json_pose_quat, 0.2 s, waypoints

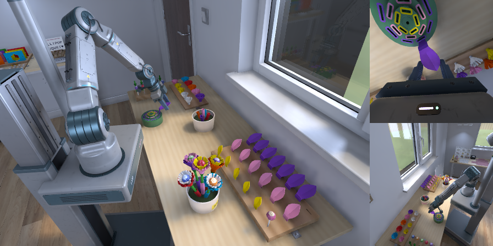R 267 461 62, 37 9 -93, 8 99 13, 44. Base. Camera 410 -601 704, -4 81 -59, 100 -1 -9
{"arm": {"position": [0.267, 0.461, 0.062], "rotation": [0.184, 0.053, 0.980, 0.057], "gripper": 0.044}, "base": [0.000, 0.000, 0.000]}

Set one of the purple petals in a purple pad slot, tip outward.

{"arm": {"position": [0.265, 0.461, 0.058]}}
